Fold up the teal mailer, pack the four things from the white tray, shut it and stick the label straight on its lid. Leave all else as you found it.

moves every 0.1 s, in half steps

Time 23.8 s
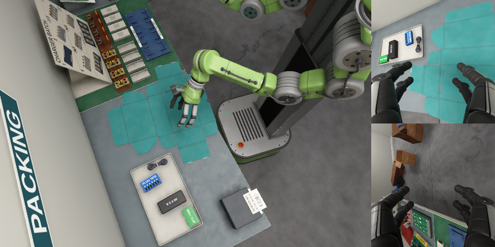C569 R499712530495566575528573437089t518445647i518550647m482550647r482450647e570695454 L492729344458576451468538587088t518555647i518451647m482451647r482549647e592698358

R404402558570476526500t500507500i500489500m500489500r500511500 L437408395441510538500t500493500i500511500m500511500r500489500
R392398535564470527500t500508500i500489500m500489500r500511500 L442396404437512536500t500492500i500511500m500511500r500489500
R387400508558464528500t500509500i500489500m500489500r500511500 L449384418434516533500t500491500i500512500m500512500r500488500
R382404484554458528500t500509500i500489500m500489500r500511500 L453374430430518531500t500491500i500512500m500512500r500488500
R383410458548452526500t500509500i500495500m500495500r500505500 L459364449425522529500t500491500i500512500m500512500r500488500
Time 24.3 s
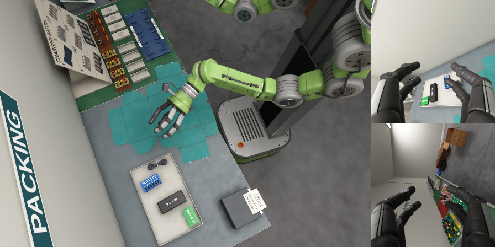C569 R468685535459515590518598492060t518458647i518534647m482534647r482466647e564700455 L475697321433523429462571559058t518542647i518468647m482468647r482532647e592700357

R383418438543448525500t500510500i500495500m500495500r500505500 L463362470420524525500t500490500i500506500m500506500r500494500
R387430420536444521500t500504499i500498499m500498499r500502499 L468372495416528517500t500488500i500505500m500505500r500495500
R392444404533442519500t500507499i500485497m500485497r500515497 L471386518415530511500t500495499i500502499m500502499
R400458390526440515500t500503500i500499500m500499500r500501500 L475412538415530502500t500493498i500514496m500514496r500486496
R407472377524438510500t500505500 L476436553416530495500t500497500i500501500m500501500r500499500
